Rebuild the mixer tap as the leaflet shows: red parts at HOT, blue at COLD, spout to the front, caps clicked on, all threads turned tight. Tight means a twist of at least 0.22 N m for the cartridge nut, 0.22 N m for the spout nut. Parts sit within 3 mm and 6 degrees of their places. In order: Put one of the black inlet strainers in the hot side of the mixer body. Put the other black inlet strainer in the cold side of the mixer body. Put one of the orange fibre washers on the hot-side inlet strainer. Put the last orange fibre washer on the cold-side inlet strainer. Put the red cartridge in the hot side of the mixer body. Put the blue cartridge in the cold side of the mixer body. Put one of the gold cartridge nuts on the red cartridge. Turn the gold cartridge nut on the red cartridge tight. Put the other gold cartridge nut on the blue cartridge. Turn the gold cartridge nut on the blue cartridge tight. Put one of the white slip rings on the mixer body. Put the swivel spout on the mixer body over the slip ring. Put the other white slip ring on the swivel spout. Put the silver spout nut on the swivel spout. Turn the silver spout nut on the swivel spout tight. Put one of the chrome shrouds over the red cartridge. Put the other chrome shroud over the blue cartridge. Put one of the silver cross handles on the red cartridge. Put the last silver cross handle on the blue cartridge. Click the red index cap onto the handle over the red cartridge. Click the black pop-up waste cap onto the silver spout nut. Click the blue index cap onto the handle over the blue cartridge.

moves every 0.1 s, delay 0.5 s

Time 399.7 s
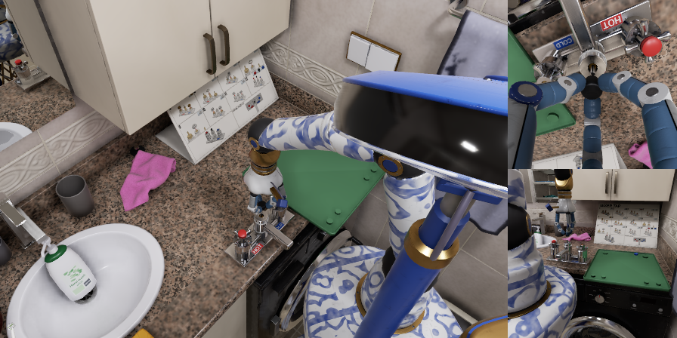C551 R510729408500600500400500506015t500484646i513507646m487508646e561624361

R500506500
R500506500
R500507500
R500507500
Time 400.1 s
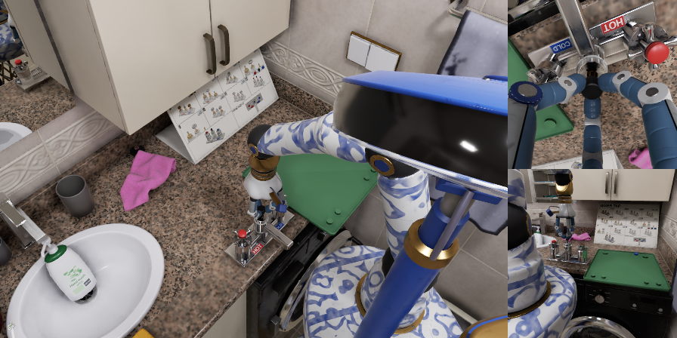C551 R510734408500600500400500505015t500484646i513507646m487508646e559625362

R500509500
hold
hold
R500505500
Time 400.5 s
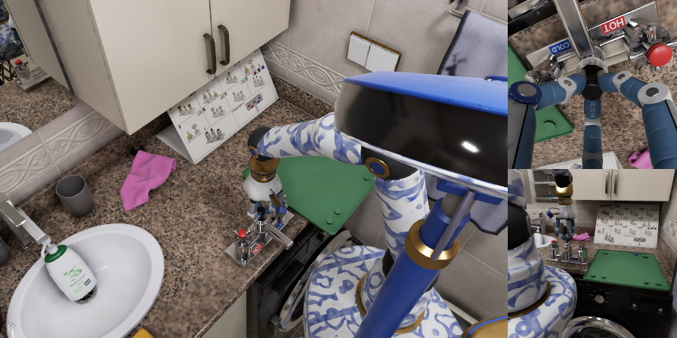C551 R510735408499600500400499505015t500484645i513507646m487508646e557625362

R501502500
R501500500
R500498500
R500498500t500516492i479488486m521488486
hold
R501498500
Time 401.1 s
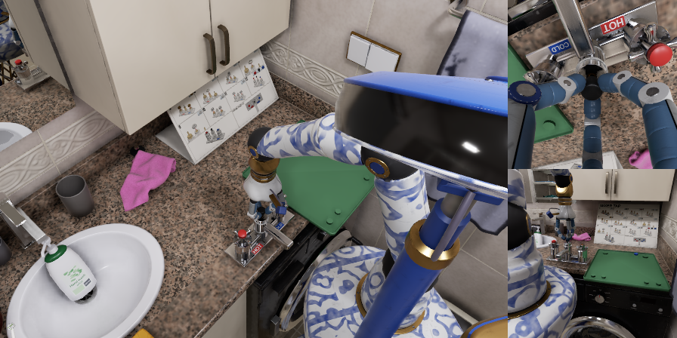C551 R510735408499600500400499505015t500484645i513507646m487508646e557625362

hold
Rt500512494i484491490m516490490
Rt500504498i494497497m506496497
Rt500499500i501500500m499500500
Rt500499500i501500500m499500500
Rt500498500i501500500m499501500
Rt500498500i501501500m499501500
Rt500496500i503502499m497502499
Rt500498500
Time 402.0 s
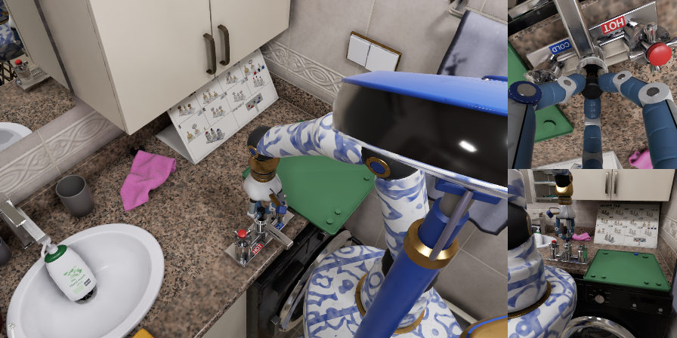C551 R510735408500600500400500505015t500484646i514508646m487508646e557625361

Ri503502500m496502500
Rt500499500
R500499500t500498500
R500495500i501501500
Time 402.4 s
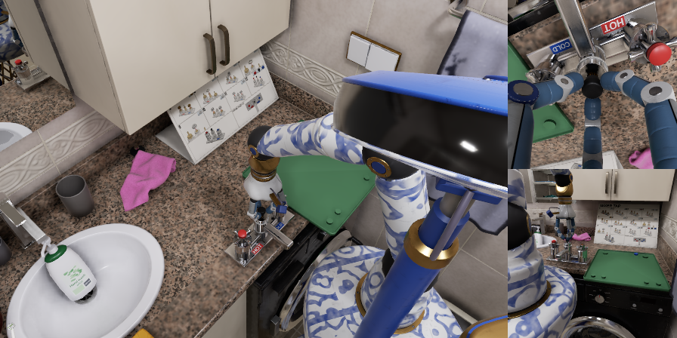C551 R510735408500600500400500505021t500481646i516509647m484509647e558625361

R500490501t500499501
R502485506500497500500t500504499i494497498m506496498
R504482512500493500500t500501500i499499500m501499500
R506487522500487500500t500504499i494497498m506496498
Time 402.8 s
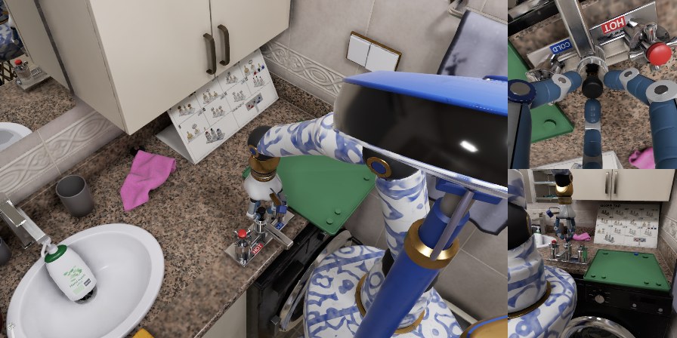C551 R510734408500600500400500505027t500479646i519511646m481511646e558625361

R508495532500481500500t500499501i502501501m498501501
R511503543500478500500
R514509551501478500500
R516514557501478500500
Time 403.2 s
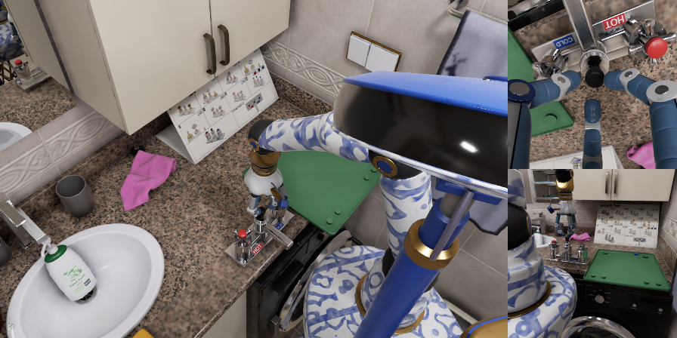C551 R511730410499600500400499502024t500479646i517510646m483510646e560624361

R517517561501478500500
R518518563501478500500e483523541
R518519564501477500500
R518519564501477500500
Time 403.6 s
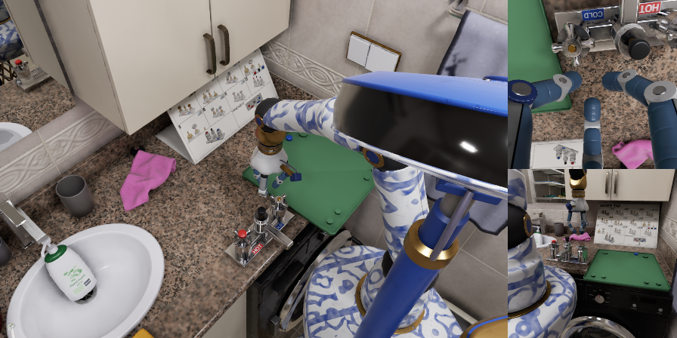C551 R515728425499600500403499474025t500479646i517510646m482510646e558626366

R518518564501478501500
R517517561501478501500
R516516558502478501500
R514515551502478501500
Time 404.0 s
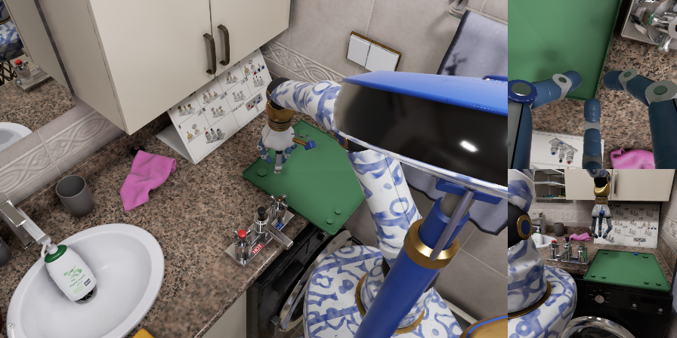C551 R522735451500600500417500444026t500479647i518511646m482510647e550634382

R512513543501478500500
R509510535501478500500e506531525
R506508527501478501500
R504505518502483501500
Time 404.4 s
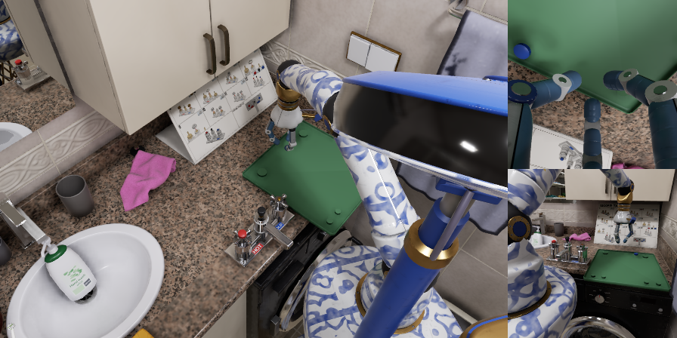C551 R530743478500600499440499420026t500479647i518511646m482510647e550648403

R503503511502489500500
R501501505501494500500
hold
hold
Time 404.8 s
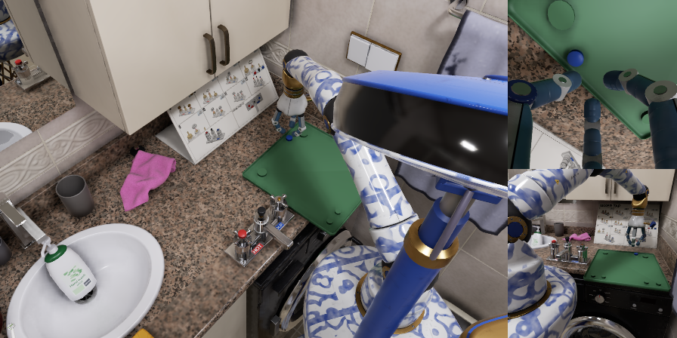C551 R535747495500600499470500405026t500479647i518511646m482510647e553663418

hold
R500503500
R500507500
R500513500
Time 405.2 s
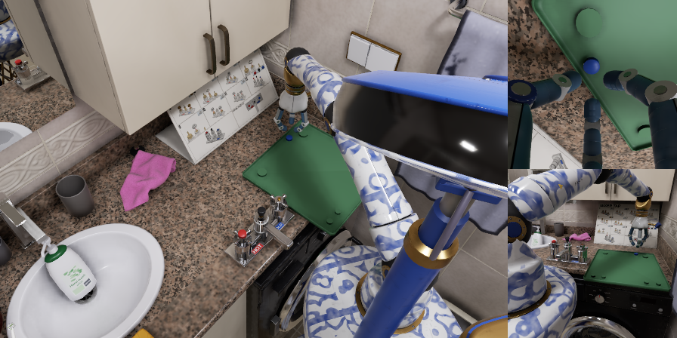C551 R536749499500600501484501401026t500479647i518511646m482510647e555668422

R500518500
R500519500
R500517499
R500513500
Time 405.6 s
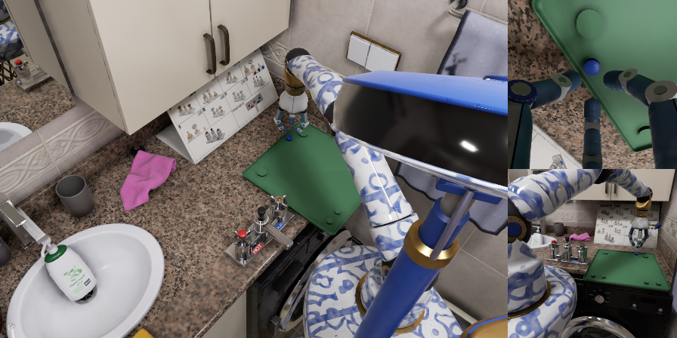C551 R536750499500600501484501401026t500479647i518511646m482510647e555668422

R500510500
R500507500
R500504500
R500502500
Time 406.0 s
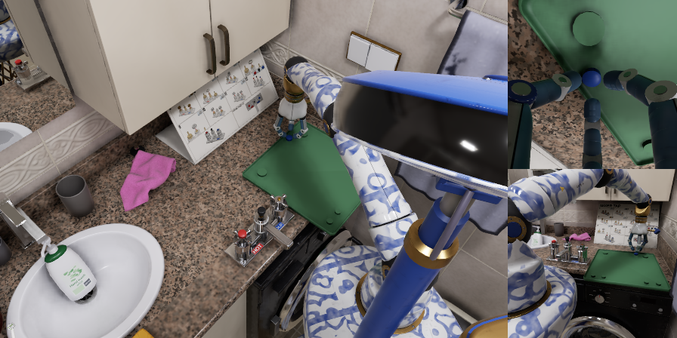C551 R536757499500600501484501401026t500479647i518511646m482510647e555671423

hold
Rt500503500i498499500m502499500
Rt500505500i496498500m504497500
Rt500505500
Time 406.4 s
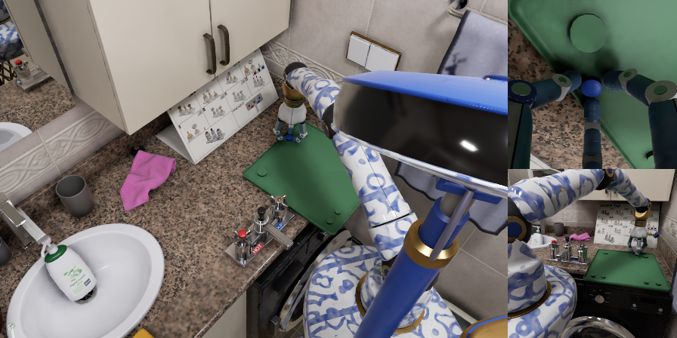C551 R536761500500600501484501401026t500479647i518511646m482510647e555673424

Rt500504500i496498500m504497500
Rt500502499i498498499m503498499
Rt500506497i493496496m507496496
Rt500509495i489493493m512493493
hold
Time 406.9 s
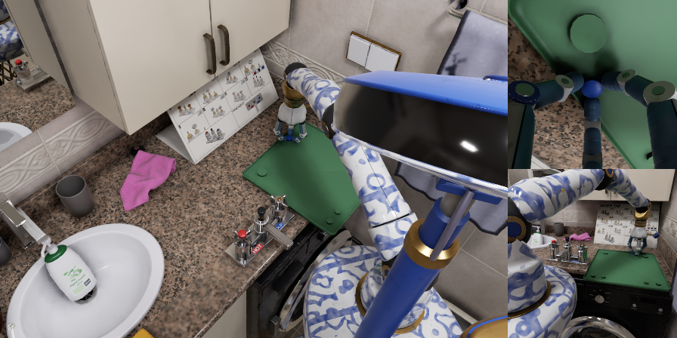C551 R536761500500600501484501401021t500482647i516509646m484509647e555673424

Ri489494494
hold
hold
R500498500
R500495499
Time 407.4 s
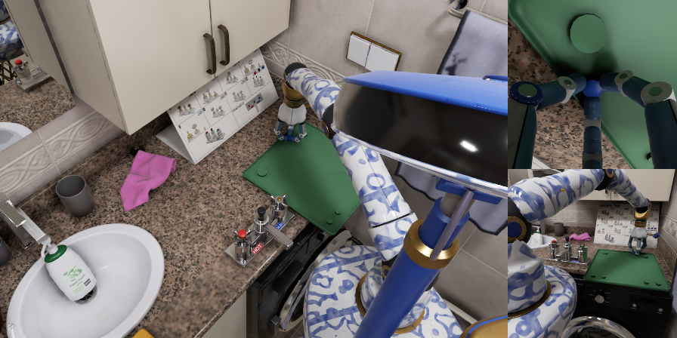C551 R536761500500600501484501401017t500484646i514508646m486508646e555673424

R500490498
R499485495500501500500
R498481488500505500500
R497480480500508500500
R495482469500510500500
R493484459499512500500e491463469
R492484451499512500500
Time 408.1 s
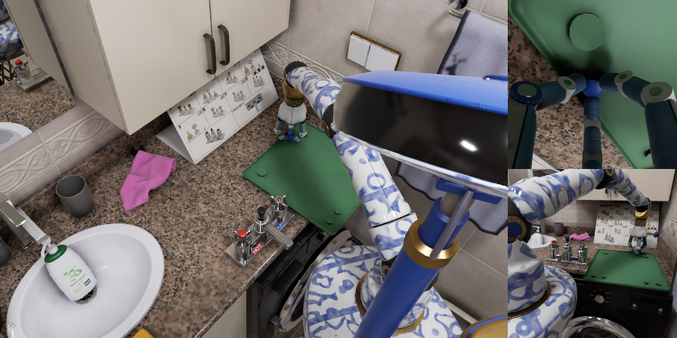C551 R536759499500600501484501401016t500484646i514508646m486508646e555672424

R490483445499512500500
R491482441499512499500
R491482441499513499500
R490482441499513500500
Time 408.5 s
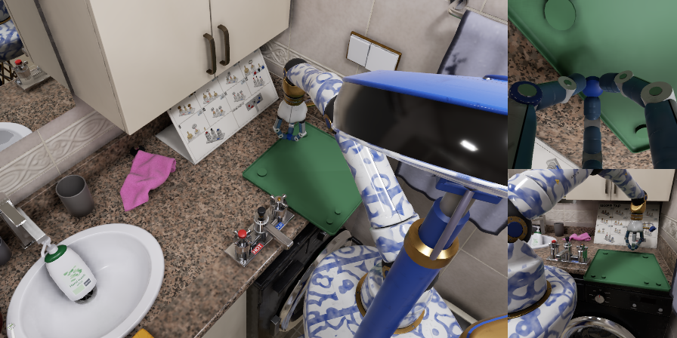C551 R534752491500600502474501403016t500484646i514508646m486508646e554660416

R490482443499512500500
R491483446499512499500e507479460
R492485450498512499500
R493488457498512500500
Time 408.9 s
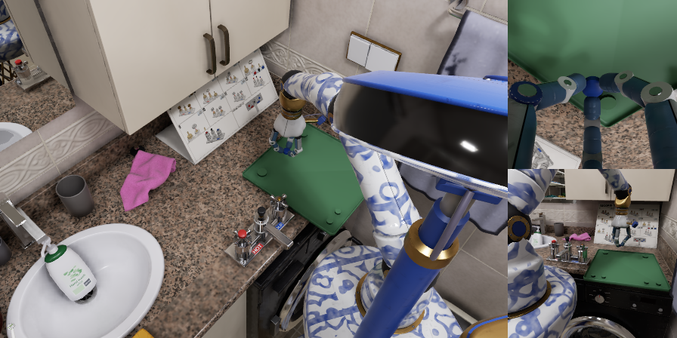C551 R530745468499600502457501410016t500484646i514508646m486508646e552643399

R494492464499513500500
R495496471499513500500
R495498477499512499500
R497499484499509499500
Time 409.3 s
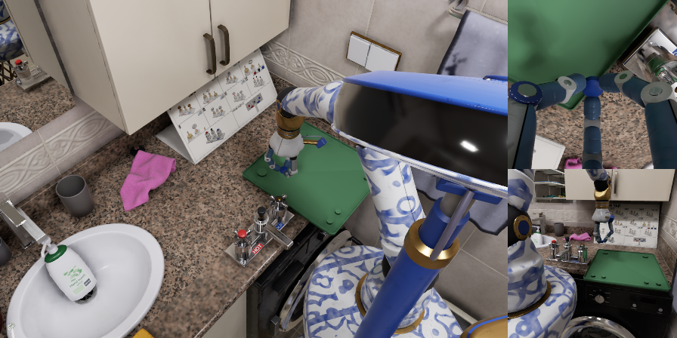C551 R526738443499600502441501419016t500484646i514508646m486508646e555631380

R498500490499505500500
R500500496499502500500
R500500499
hold
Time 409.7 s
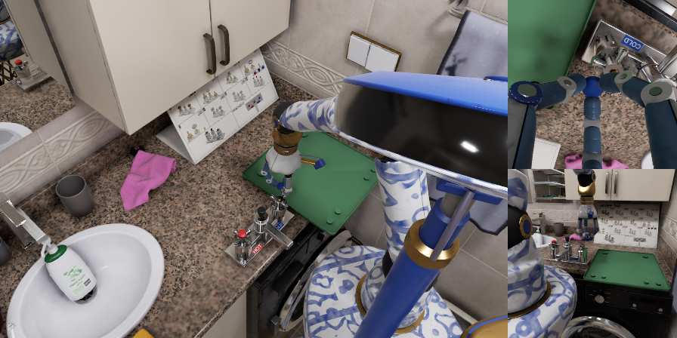C551 R524734427499600501427500432016t500484646i514508646m486508646e560626370

hold
R500503500
R500507500
R500509500
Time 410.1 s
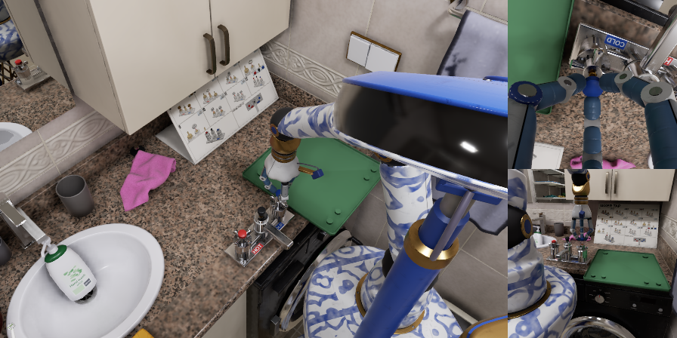C551 R523734422500600501421500439016t500484646i514508646m486508646e562625368

R500510500
R500508500
R500505500
R500504501
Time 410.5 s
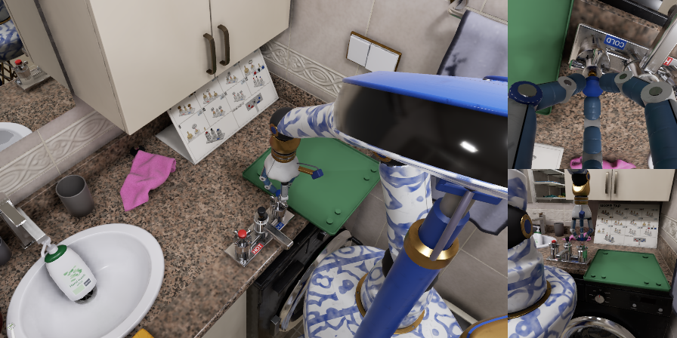C551 R523735422500600500421500439016t500484646i514508646m486508646e561625368

R500506500i490494495
R500506500
R500508500
R500509500
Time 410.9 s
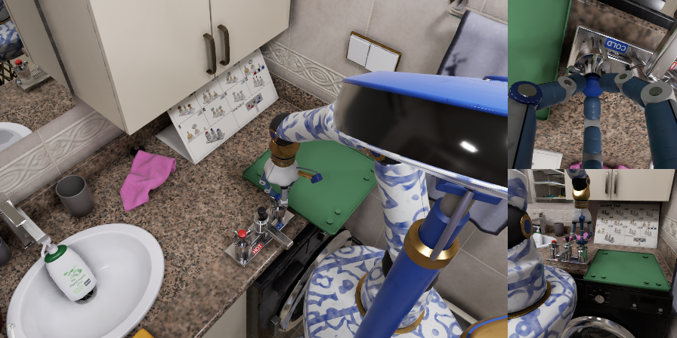C551 R522739422500600500421500439016t500484646i514508646m486508646e559626369

R500509500
hold
hold
R500505500
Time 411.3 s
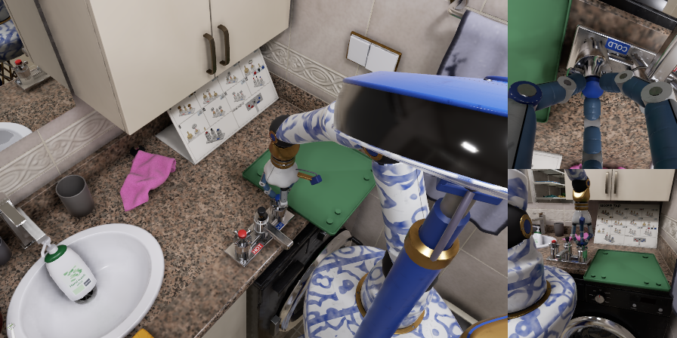C551 R522740422500600500421500439016t500484646i514508646m486508646e558627370

R501501500
R500499500
R500497500
R500495500
R500495500
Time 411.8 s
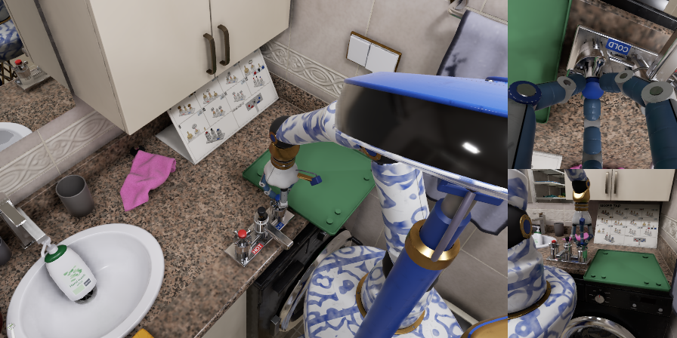C551 R522741422500600501421500439016t500484645i514508645m486508645e558627370

R500496500
Rt500501500i497499499m502499499
Rt500501500i496498498m504499498
Ri495497498m505498498
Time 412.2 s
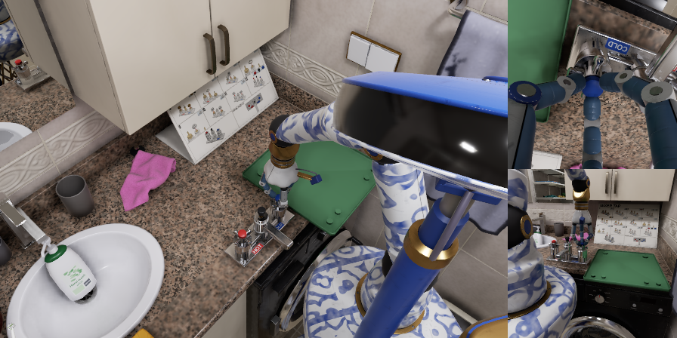C551 R522740422500600500421500439017t500484646i515508646m486508645e559627370

Rt500503499i494497497m506497497
R501499500t500502499i495497497m505498497
R501498500t500497500i500500499m500501499
R501495500t500491502i506504501m494504501
R501492500t500488502i509505502m491505502
R502489500500501500500t500492502i508504502m492505503
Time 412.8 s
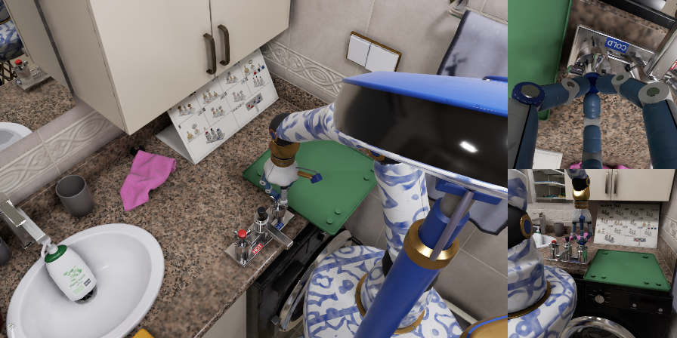C551 R522738422500600500421500439009t500488644i511506645m489506644e559626370

R506485500t500491501i509505502m491505502
R513485501500502500500t500488501i511507501m489507501
R522492502500504500500t500487500i511507500m489507500
R530500502500506500500
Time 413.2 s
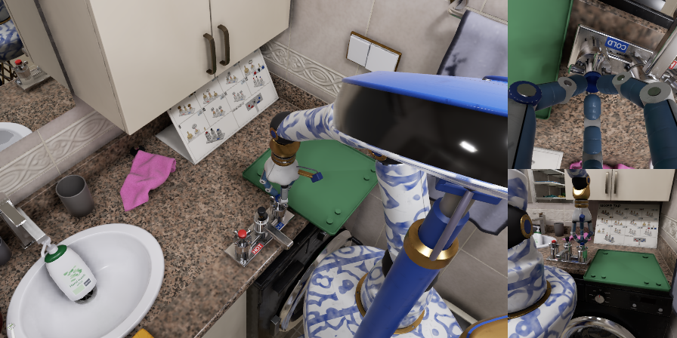C551 R523737422500600500421500439016t500483645i514508645m487508644e560626369

R539508503500506500500
R546516503500506500500t500499500i502501500
R551523504500506499500m499500500
R552526504500506499500
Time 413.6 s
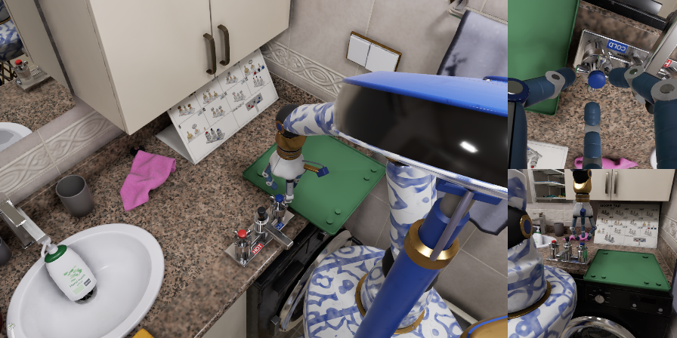C551 R527731423500600501419500441043t500470647i525515647m475515647e564624367

R549525503500506499500
R545523503500506499500e496503512
R539520503500507500500e495504513
R531516502500506499500e497504513
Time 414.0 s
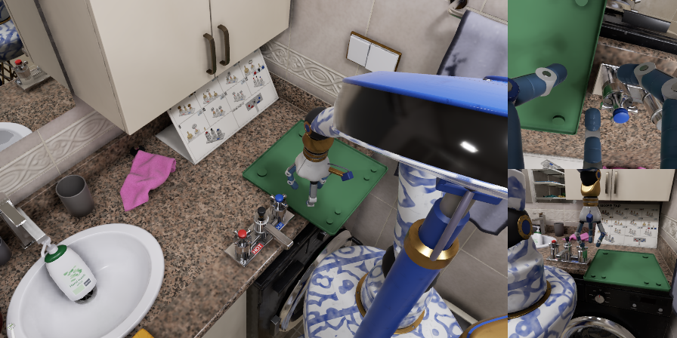C551 R544736424499600501414499449055t500464646i531518646m469518647e571623366

R525512502501506499500e498503512
R519509501501505499500e499502510
R512506501500504499500e499502507
R507504501
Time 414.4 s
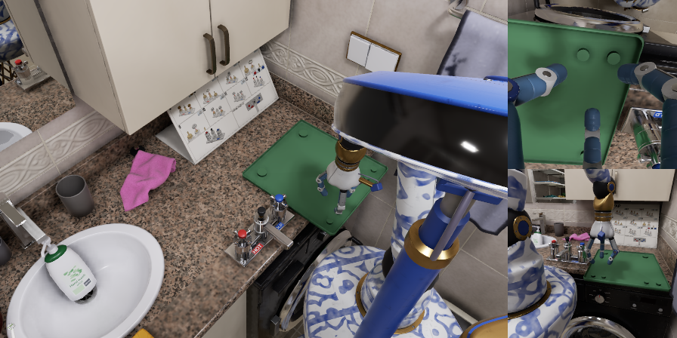C551 R565747425499600500410499457056t500464646i531518646m469518647e571623371

R502501501500501500500
R500500500
hold
hold
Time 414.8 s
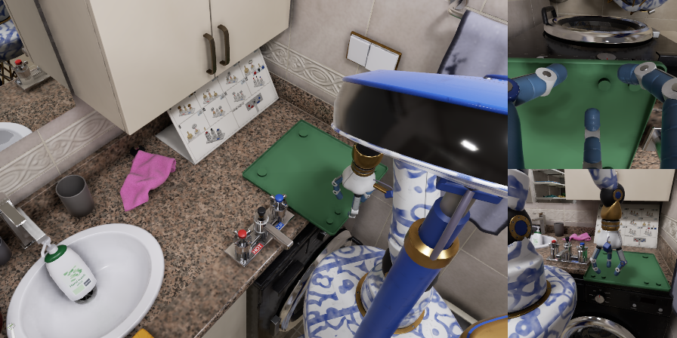C551 R575752426500600501407500464056t500464646i531518646m469518647e571625376

R500503500
R500508500
R500512500
R500515500
R501514500
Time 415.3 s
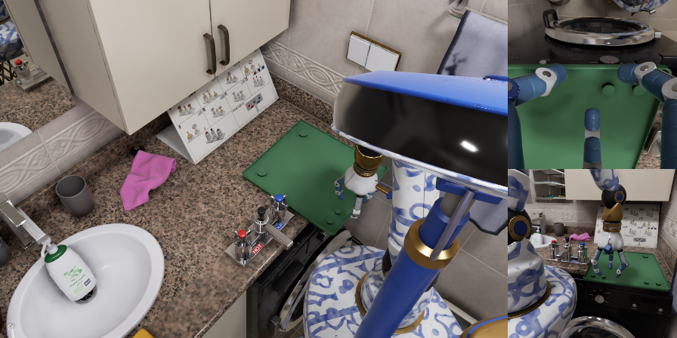C551 R576753426500600500406500466056t500464646i531518646m469518647e571625377

R500511500
R500508499
R500504500
R499502501
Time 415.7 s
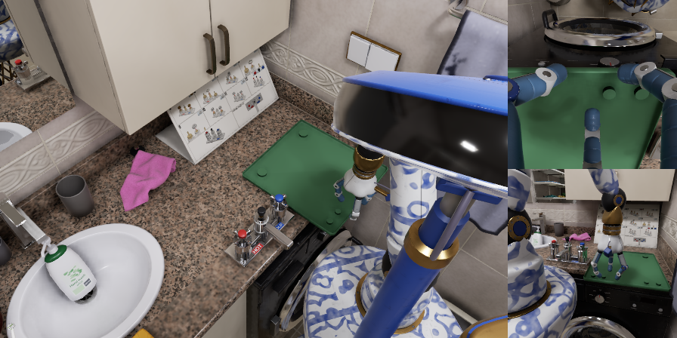C551 R576756426500600500406500466056t500464646i531518646m469518647e569626380

R497500502
R495500505
R494500508
R492500512
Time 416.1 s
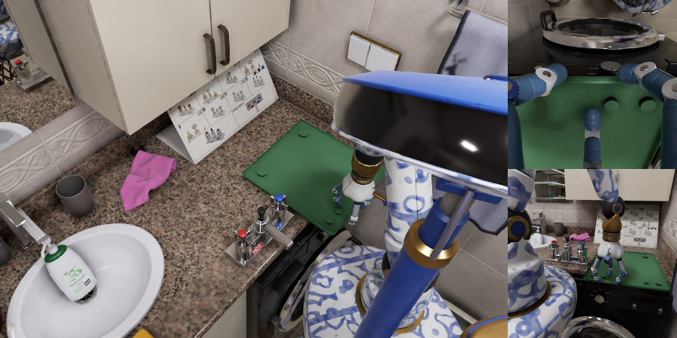C551 R576761426500600500406500466056t500464646i531518646m469518647e568629385

R490500516
R488500519
R487500521
R487500522
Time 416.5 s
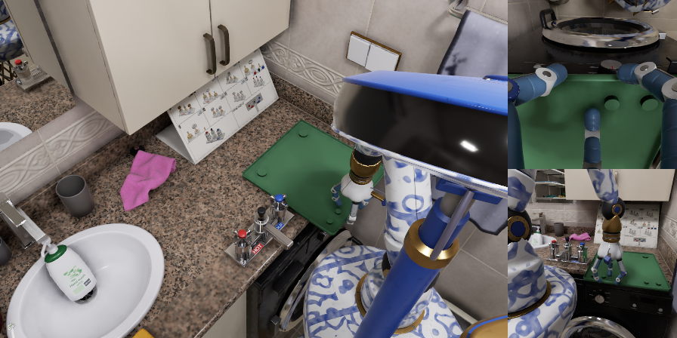C551 R575761427500600500406500466056t500464647i531518646m469518647e567629386

R487500522i499500500e488509509
R488500520
R490500517i498501500
R493500514
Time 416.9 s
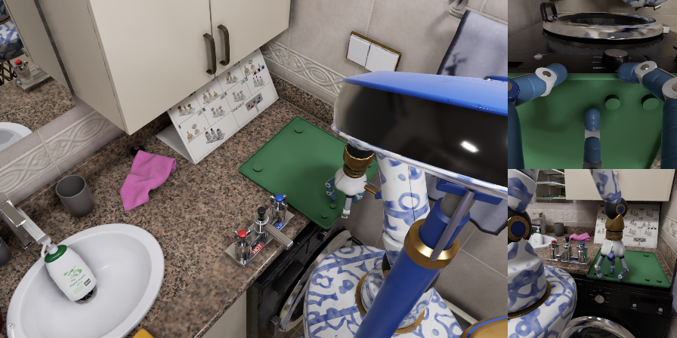C551 R571761433500600500406500466056t500464647i532518646m469518647e564631388

R494500511
R495500508
R497500505t500501500i497500500
hold
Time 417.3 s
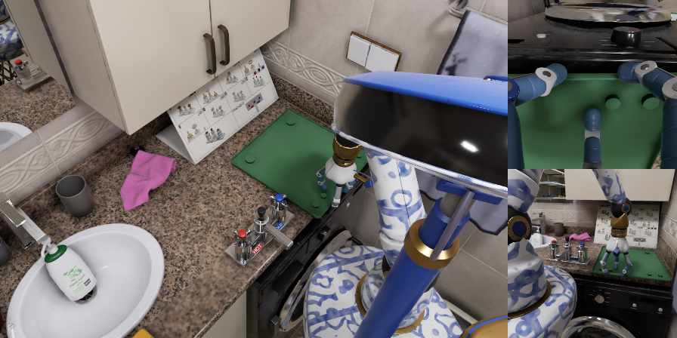C551 R565761442500600500406500466056t500464647i532518647m469518647e560635392

Ri497500500
hold
hold
R501499499
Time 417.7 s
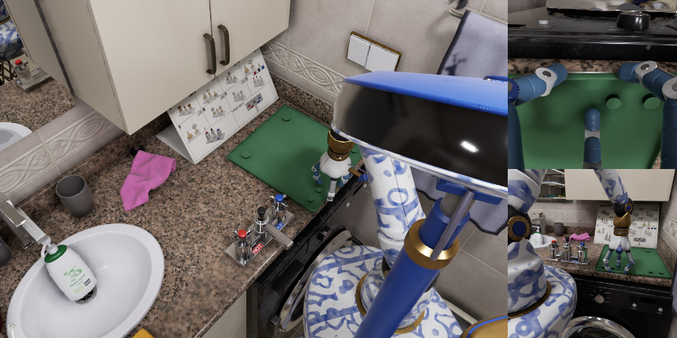C551 R563761447500600500406500466056t500464647i532518647m469518647e558637394

R502498498
R502496498
R502492499t500497500i502501500m498501500
R501484498
R501477495i503501500
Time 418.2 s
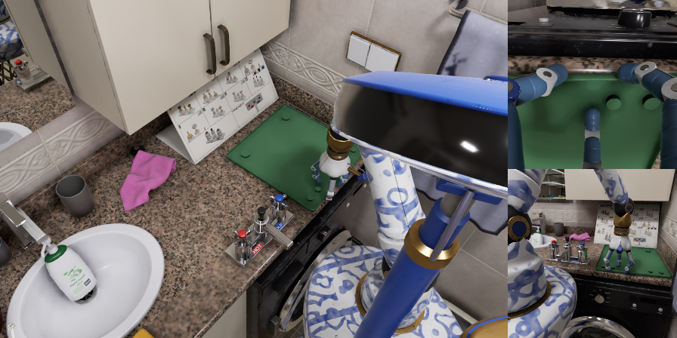C551 R562761447500600500406500466056t500464647i531518647m469518647e558637395

R502470491i502500500
R503465487
R504466486
R503469486
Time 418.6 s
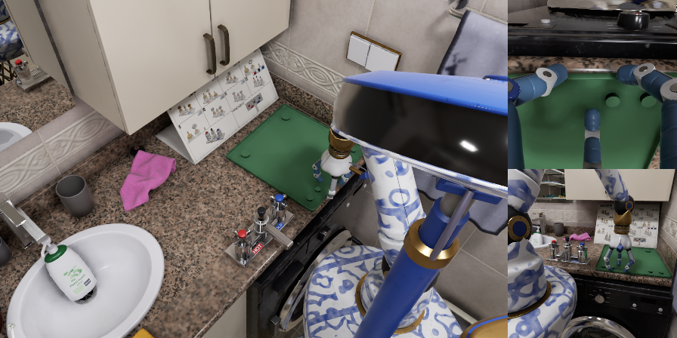C551 R563758447500600501406500466057t500463647i530519647m468518647e559636393

R503475488
R502480491
R501487494
R501492497
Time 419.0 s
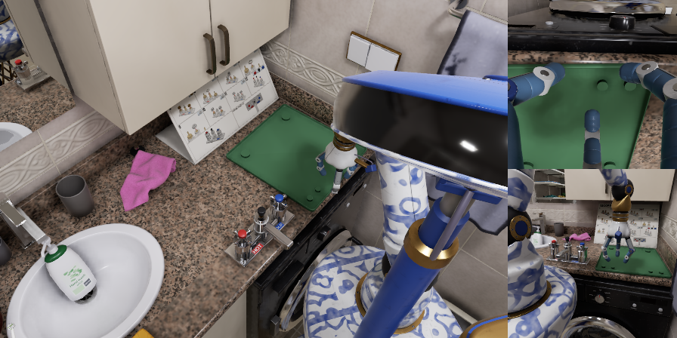C551 R564745442499600501406500466060t500462647i533519647m467519647e564629383

hold
R500499500
hold
hold
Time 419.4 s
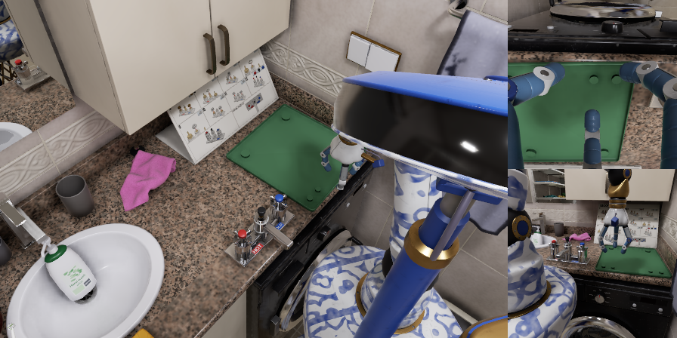C551 R565735438499600501406500466060t500462647i533519647m467519647e571624373

hold
hold
hold
hold
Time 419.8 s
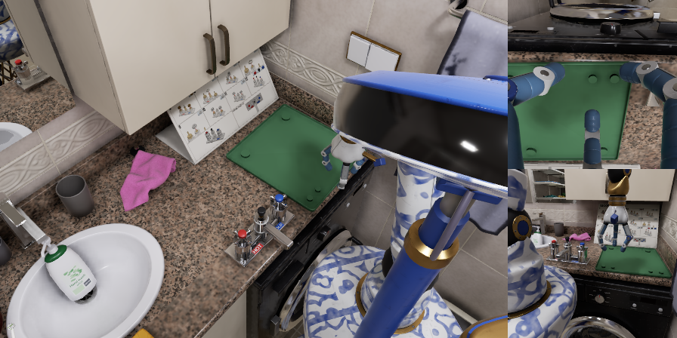C551 R565734437500600500406500466060t500462647i533519647m467519647e572624371

hold
hold
hold
hold
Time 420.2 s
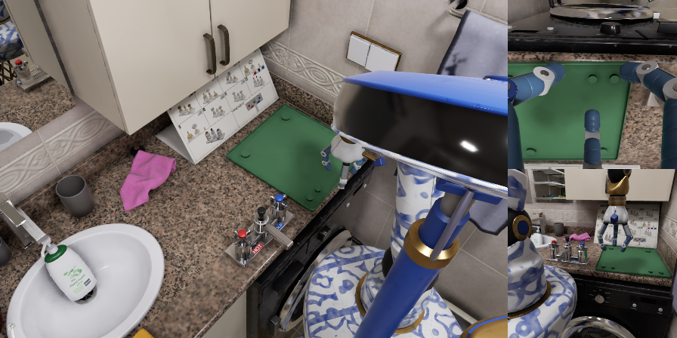C551 R565734437500600500406500466060t500462647i533519647m467519647e572624372

hold
hold
hold
hold
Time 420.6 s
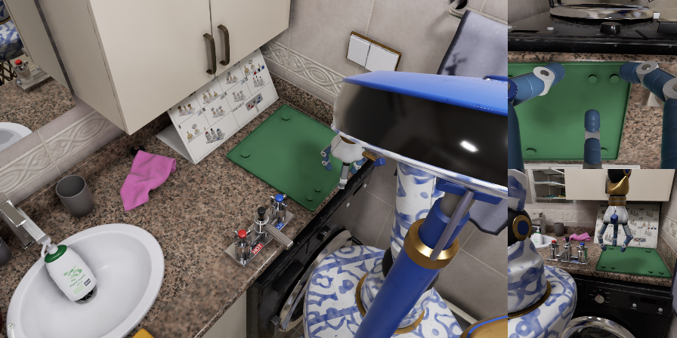C551 R565734437500600500406500466060t500462647i533519647m467519647e572624372

done
